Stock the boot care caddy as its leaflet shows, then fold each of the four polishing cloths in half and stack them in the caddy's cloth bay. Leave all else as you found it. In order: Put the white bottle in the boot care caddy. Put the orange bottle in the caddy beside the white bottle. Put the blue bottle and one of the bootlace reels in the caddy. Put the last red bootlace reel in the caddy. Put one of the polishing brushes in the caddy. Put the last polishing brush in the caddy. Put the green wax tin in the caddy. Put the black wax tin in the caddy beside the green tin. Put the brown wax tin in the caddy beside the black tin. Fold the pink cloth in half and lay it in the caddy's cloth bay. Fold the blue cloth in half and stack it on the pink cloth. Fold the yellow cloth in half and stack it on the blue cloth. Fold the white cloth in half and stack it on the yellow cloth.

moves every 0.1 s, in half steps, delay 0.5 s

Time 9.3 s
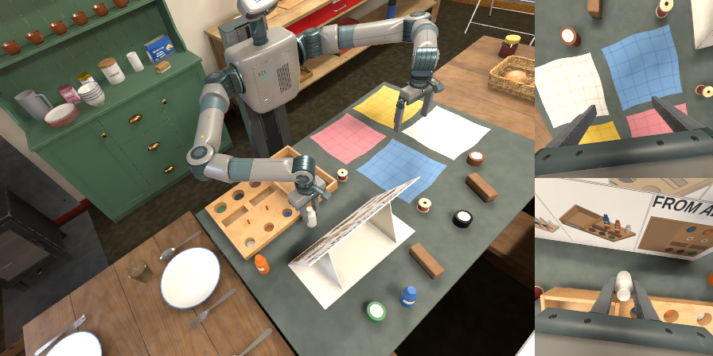C549 R499736399500600501418500443037e416666421 L606709477500600500413500451128e627654559

R476426495498500500500
R456434490
R428456482
R403474473e426488507
R384490468e411494513
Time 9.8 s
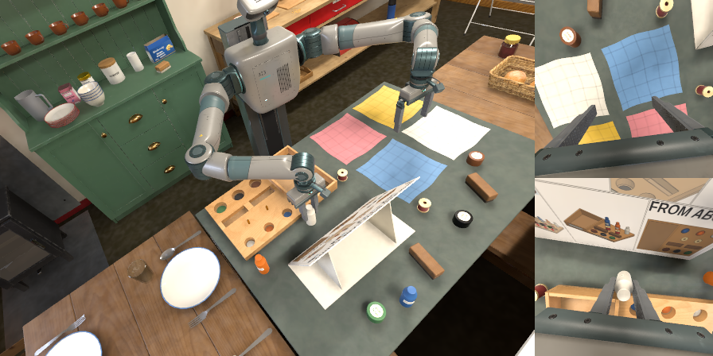C549 R498727399500600500418500443037e415663421 L606709477500600500413500451128e627654559

R377496465e407498516
R375500466e408506519
R377496465e411502523
R377498465
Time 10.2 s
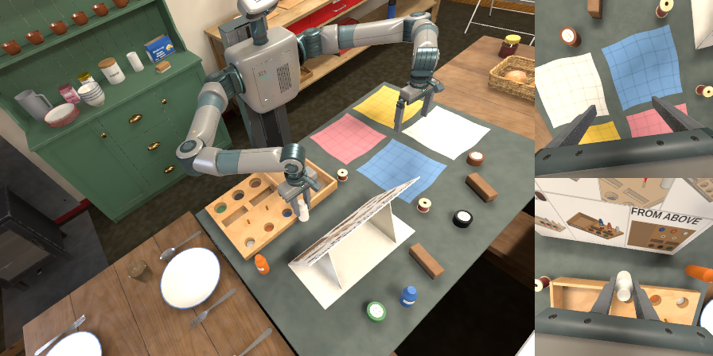C549 R488720396500600500418500443037e406659422 L606709478500600500413500451128e627654559

R377498467
R384500468
R393506472
R417518478
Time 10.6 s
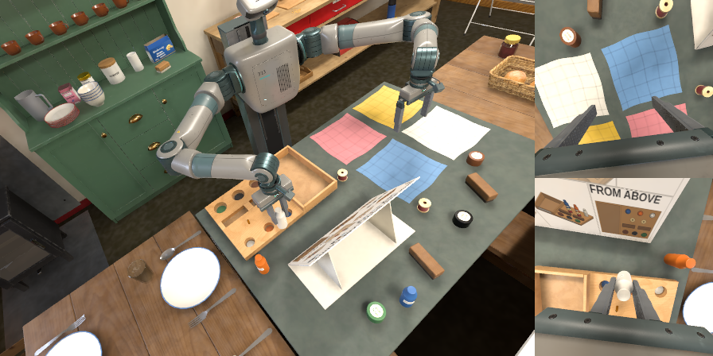C549 R467720390500600500418500443037e389658425 L606709477500600500413500451128e627653559

R443528485
R470530493
R487526499
R498514500
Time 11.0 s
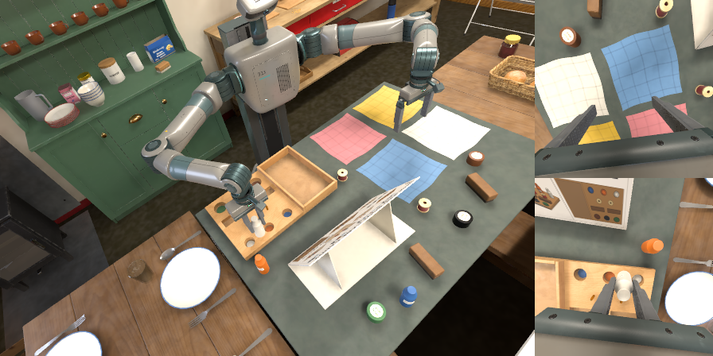C549 R447721384500600500418500442037e375659430 L606709477500600500413500451128e627654559

hold
hold
hold
hold
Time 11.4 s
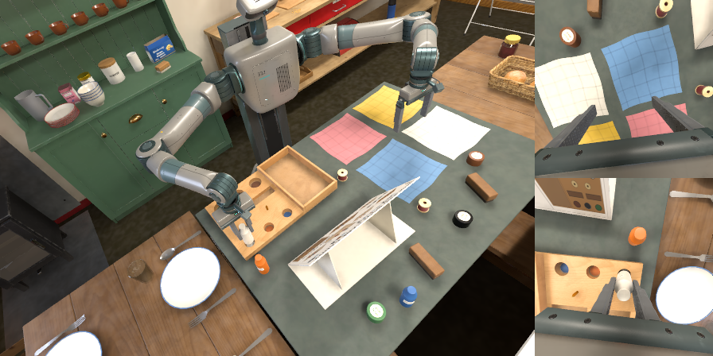C549 R440726381500600500418500443037e371662432 L606709477500600500413500451128e627654559

hold
R501496504
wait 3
R500500502
R500506502
R500514502500498500500
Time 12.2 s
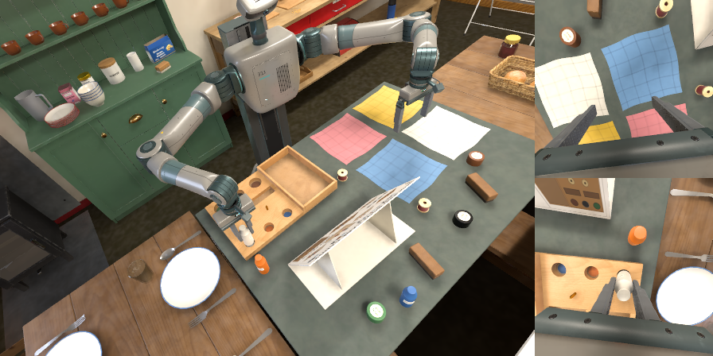C549 R440727381500600500418500443037e371662432 L606709477500600500413500451128e627654559

R499520502
R499522502
R499524502
R500520502
R500514502
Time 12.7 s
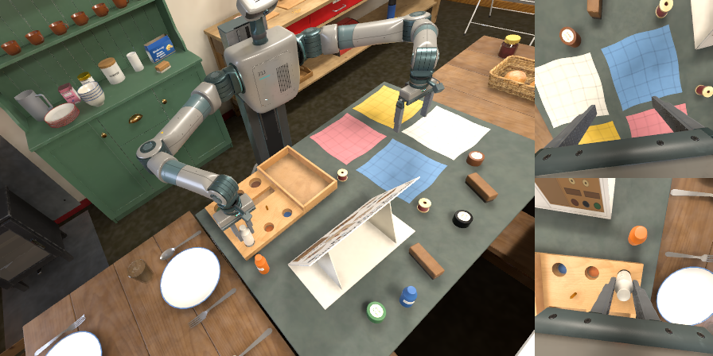C549 R440728382500600500418500443037e371662432 L606709477500600500413500451128e627654559

R500506502
hold
hold
R499500502500500500533
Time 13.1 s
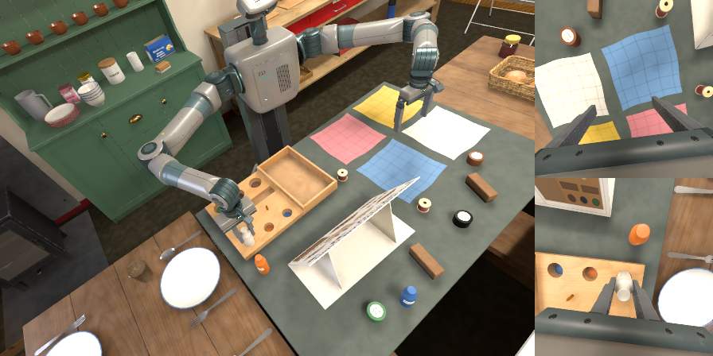C549 R440732382500600500419500442037e371664432 L606709477500600500413500451128e627654559

hold
R500500502
hold
hold
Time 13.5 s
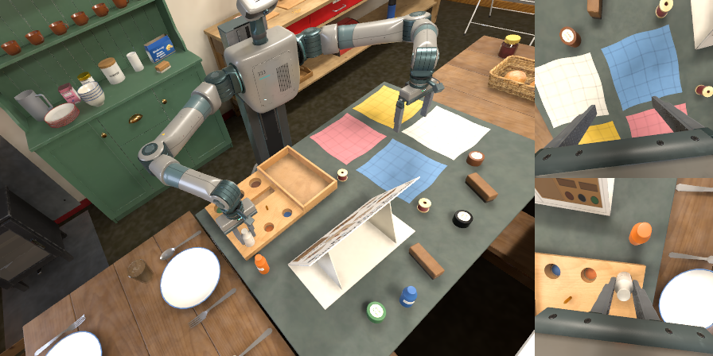C549 R440733382500600500419500442038e371665432 L606709478500600500413500451128e627654559

hold
R503498495500502500500
R507498486500504500500
R517498469500510500500
R524498455500514500500e548492478
R532498443500516500500e565494472
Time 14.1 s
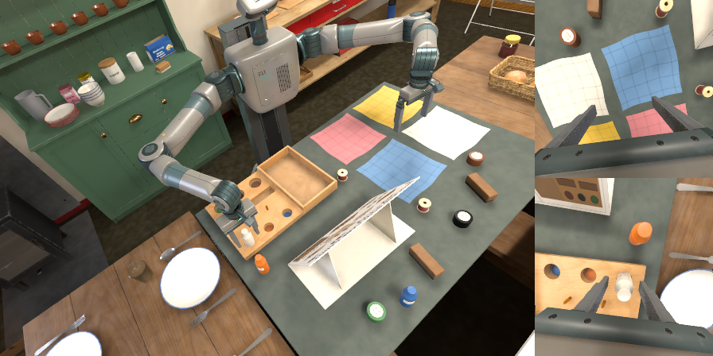C549 R440733382500600500419500442070e371665432 L606709477500600500413500451128e627654559

R534500436498516500500
R536502434498516500500
R532504435498514500500
R529506438498512500500
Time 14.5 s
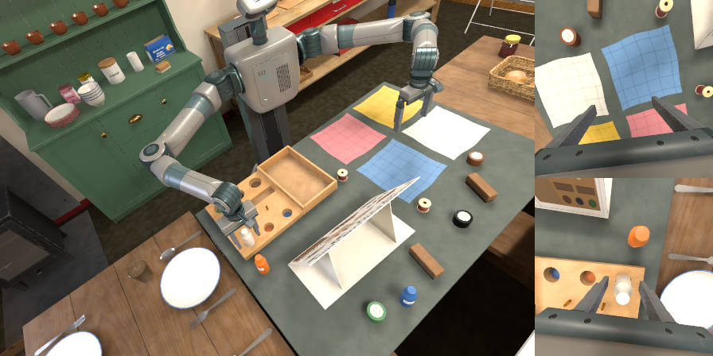C549 R442734378500600500417500445070e375665430 L606709477500600500413500451128e627654559

R525506447498510500500
R519504459498508500500
R512502473498506500500
hold
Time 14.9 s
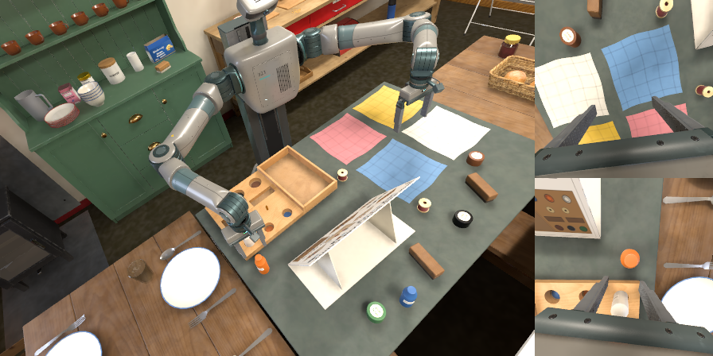C549 R447734367500600501412500453070e387664426 L606709477500600500413500451128e627654559

R501498496
hold
hold
R500498502500500498496
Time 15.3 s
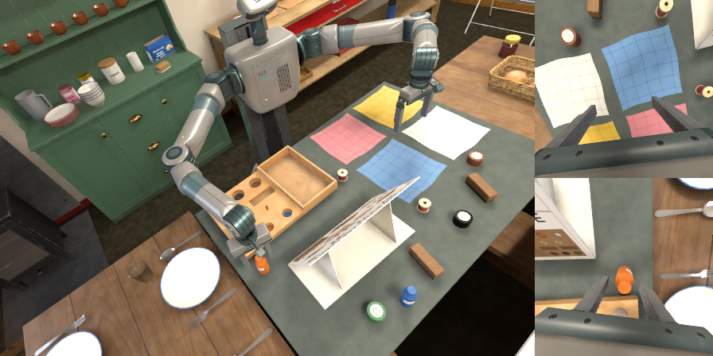C549 R452735358500600501409500458070e397665423 L606709477500600500413500451128e627654559

hold
R499498502500500500496
hold
R499498502500500500496
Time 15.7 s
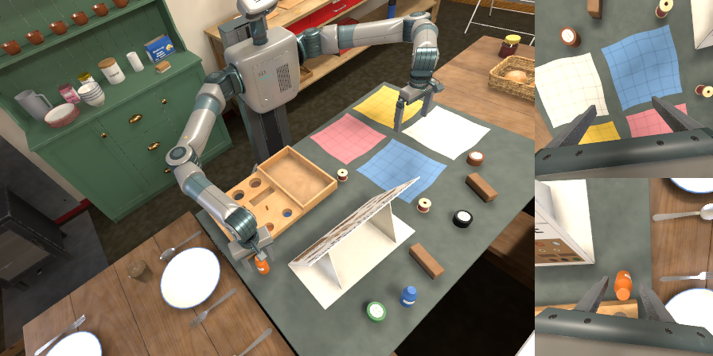C549 R452735357500600500409500459070e398665423 L606709477500600500413500451128e627654559

R500498502
R500498502500500500496
hold
R499498502498500500496
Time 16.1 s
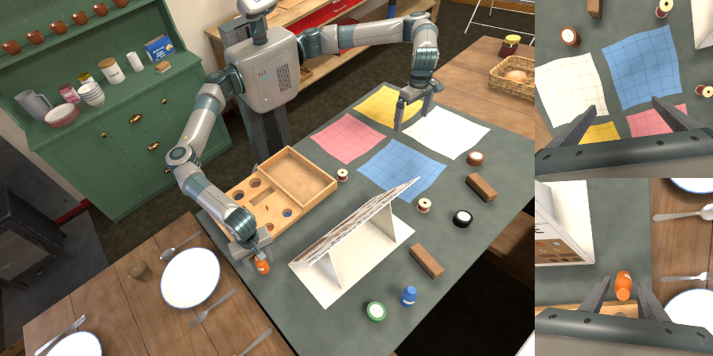C549 R452735357500600500409500459062e398665423 L606709477500600500413500451128e627654559

hold
R499498502500500500496
hold
R500498502500500500496
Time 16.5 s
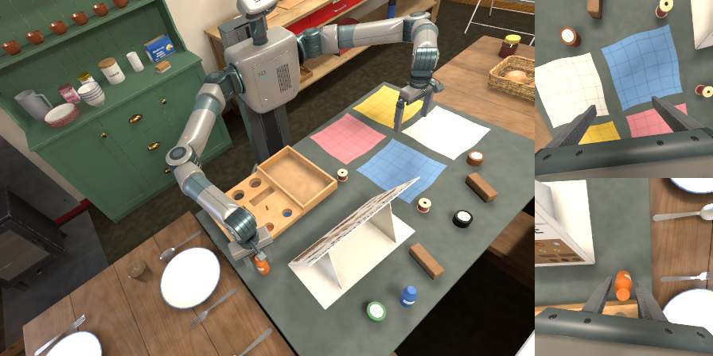C549 R452736357500600501409500459054e398665423 L606709477500600500413500451128e627654559

hold
R499496502500500500496
R499496502500500500500
R499498502500500500496
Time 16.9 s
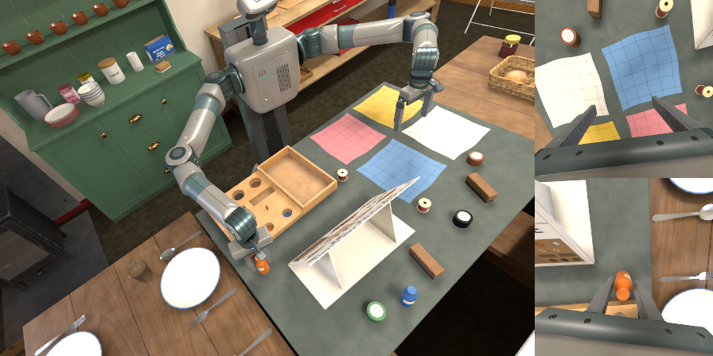C549 R452736357500600500409500459046e398665423 L606709477500600500413500451128e627654559

hold
hold
hold
R500498502500500500496
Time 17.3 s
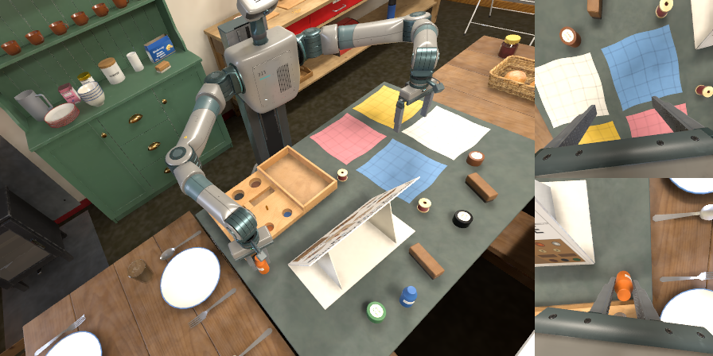C549 R452735357500600500409500459038e398665423 L606709477500600500413500451128e627654559

R500496502
R501488506
R504476509
R506454517
R511440530
R518438551
R524450575
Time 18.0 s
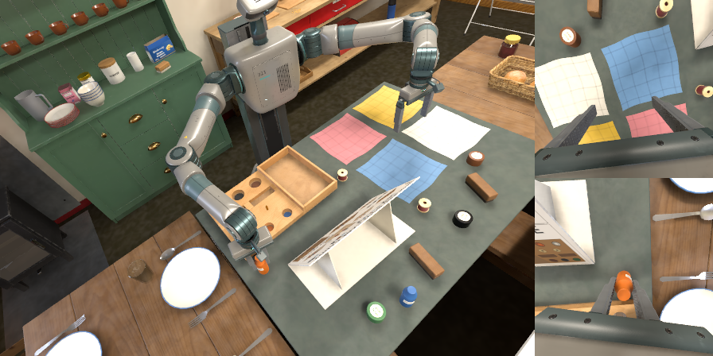C549 R452735357500600500409500459037e398665423 L606709477500600500413500451128e627654559

R525468599
R525482615502498500500
R518494623502492500500
R510500623502484500500
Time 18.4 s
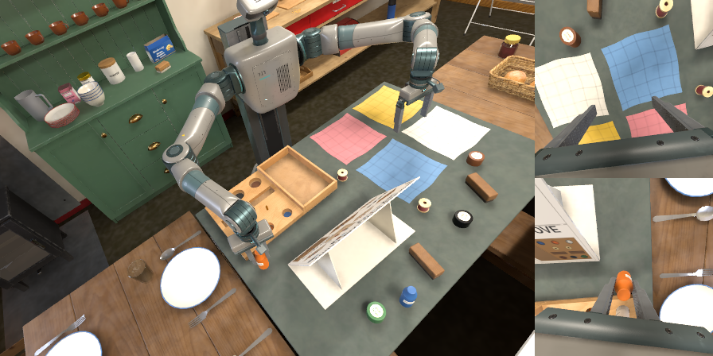C549 R454727361500600500409500459037e395661423 L606709477500600500413500451128e627654559

R501510609502480500500
R494516588504480499500
R493518557504486499500e481508507
R497516531e493502504
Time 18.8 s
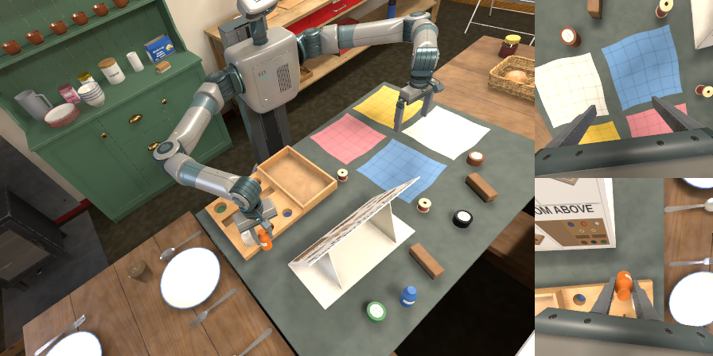C549 R458723378500600499409499458037e387660426 L606709477500600500413500451128e627654559

R499510513502496500500
hold
hold
hold
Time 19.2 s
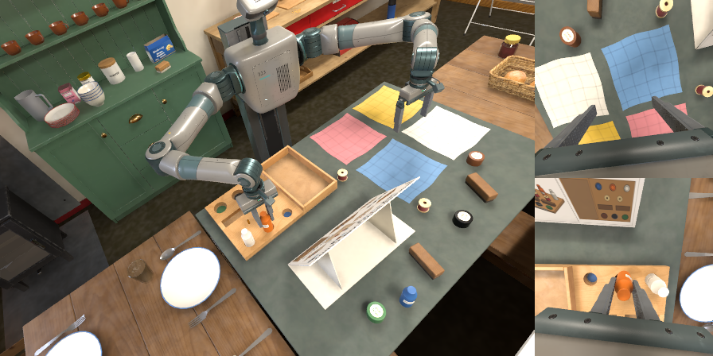C549 R458725394500600500414500448037e380661428 L606709478500600500413500451128e627654559

hold
R499498502
R499502502
R497508503
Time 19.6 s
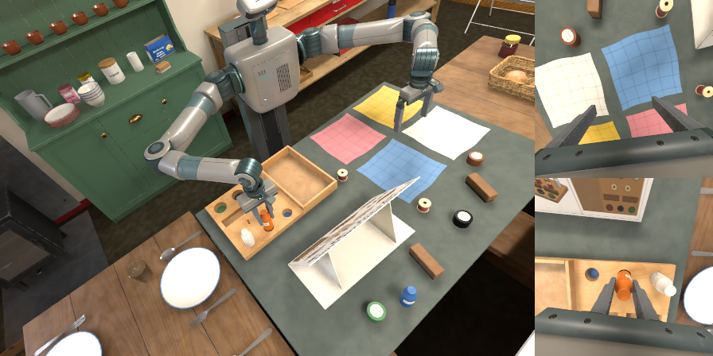C549 R458727395500600501415500447037e379661428 L606709477500600500413500451128e627654559

R497514503
R499520502
R500524502
R500522502
R500516502
R499508502
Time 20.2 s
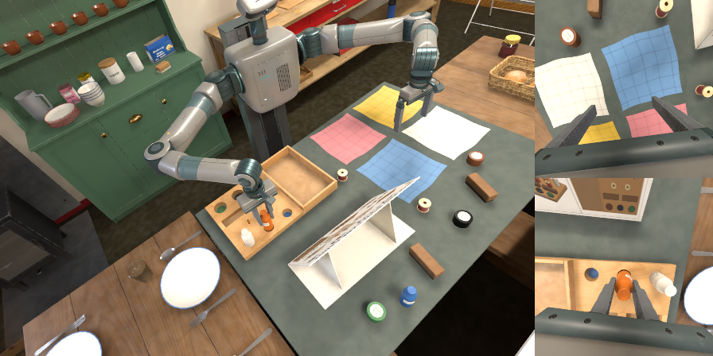C549 R458728396500600500415500447037e379662429 L606709477500600500413500451128e627653559

hold
hold
hold
hold
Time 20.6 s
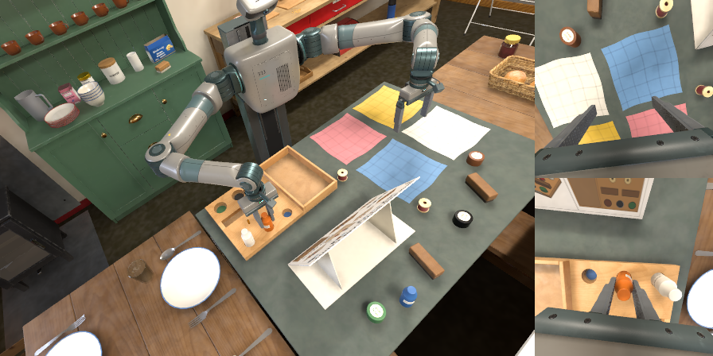C549 R458732396500600501415500447037e379664428 L606709477500600500413500451128e627653559

R500500500500500500525
hold
hold
R499498502
hold
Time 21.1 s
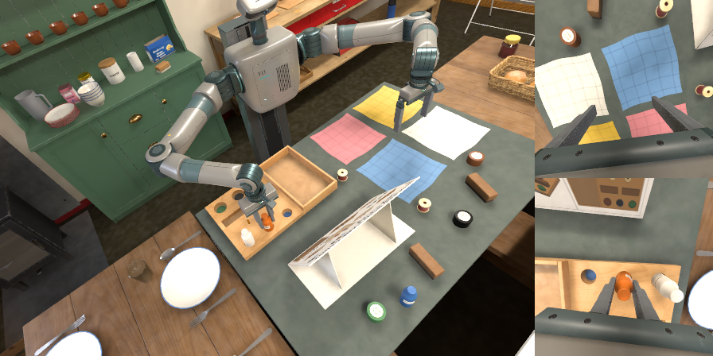C549 R458733396500600500415500447037e379664429 L606709477500600500413500451128e627653559

hold
hold
R500486502
R500470502
R500444502
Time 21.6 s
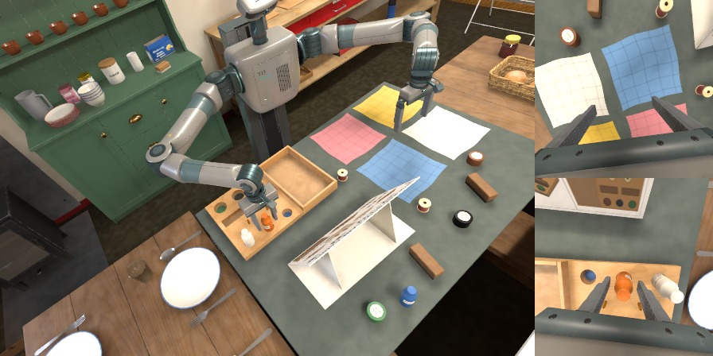C549 R458733395500600501415500447062e379664429 L606709477500600500413500451128e627654559

R501424504
R511416510498496500500
R523422521498492500500
R548444538500482500500
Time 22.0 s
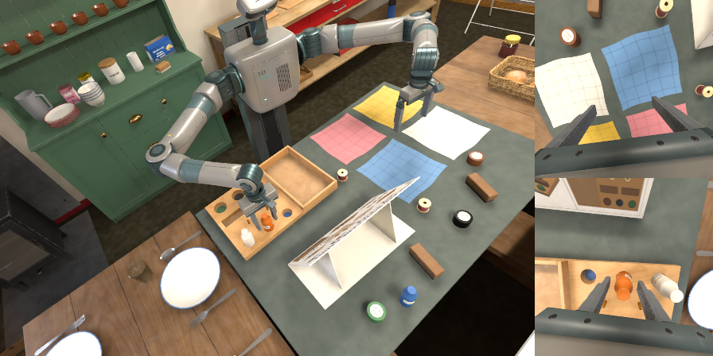C549 R458731396500600500415500447062e379663429 L606709477500600500413500451128e627654559

R570468552500476500500
R589490563500468502500e573490477
R599500571500466500500e581490477
R602504575500464500500
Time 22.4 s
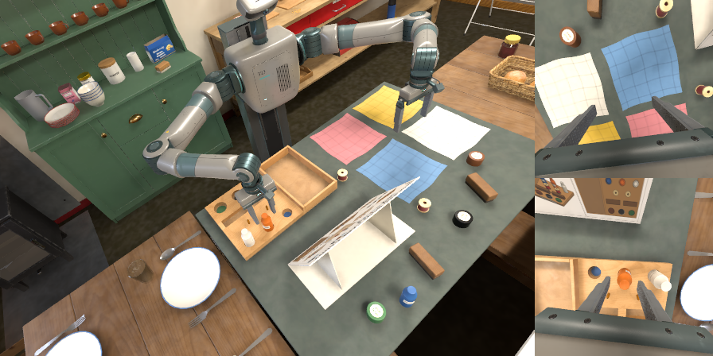C549 R460717397500600499417500445062e380658428 L606709477500600500413500451128e627653559

R602506577500464500500 L499498502
R602506577500464500500
R604506576500464500500
R604506576502462500500
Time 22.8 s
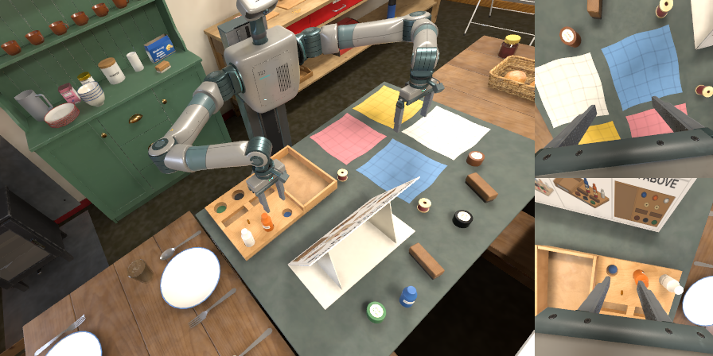C549 R473715406500600500426499432062e390656425 L606709477500600500413500451128e627653559

R602506575501462498500
R602506575501464498500
R602508575500464498500e610502503
R599510573500466500500e613498509
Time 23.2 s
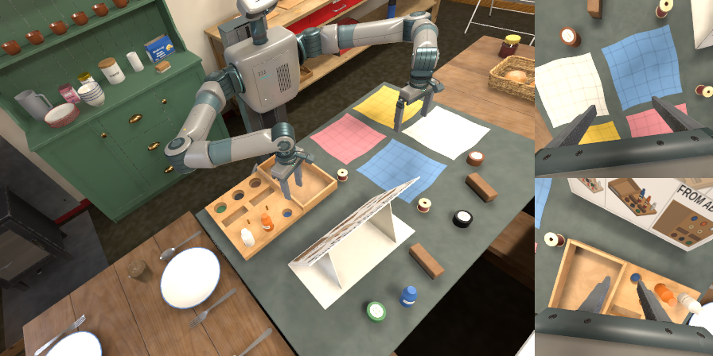C549 R491716419499600499443499418062e406656422 L606709477500600500413500451128e627653559

R597516572500466500500
R589528565500470498500
R584540559500474498500
R573550551500478498500
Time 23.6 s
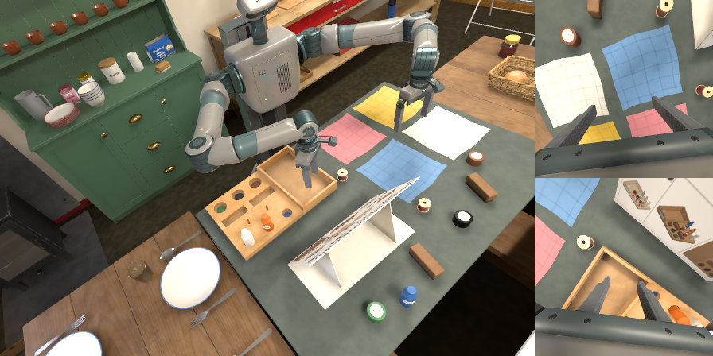C549 R509718432500600500462500407062e425657421 L606709477500600500413500451128e627653559

R564552545500482498500
R547544536500488498500
R533530525500492498500
R518516514
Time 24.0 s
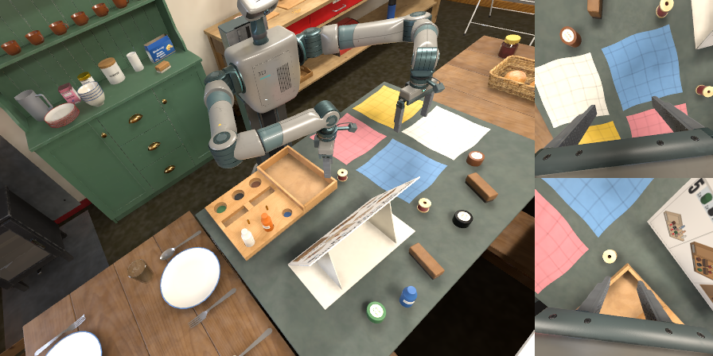C549 R525722443500600500480500402062e442658424 L607709478500600500413500451128e627654559

hold
hold
hold
hold
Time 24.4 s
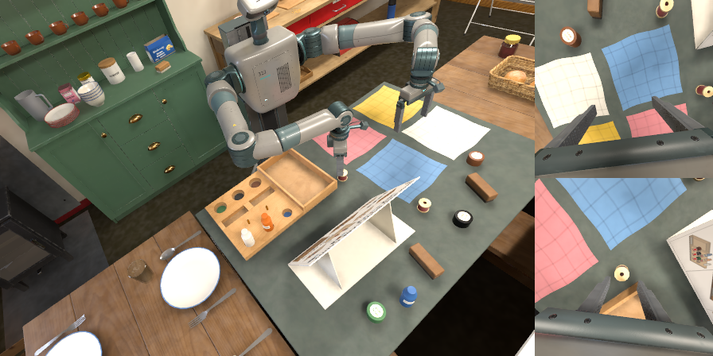C549 R535730450500600500489499401062e453663426 L607709478500600500413500451128e627654559

hold
R496498499
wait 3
R496498501
hold
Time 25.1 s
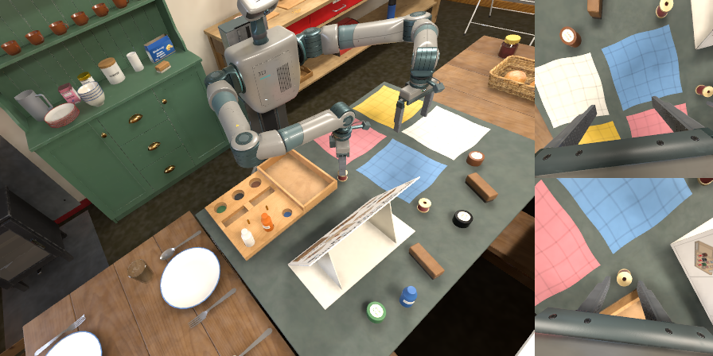C549 R536731450500600500489500401062e454664427 L606709478500600500413500451128e627654559

hold
R498506500
R498516500
R498532500
R498544500500498500500
R500554500
R500556500
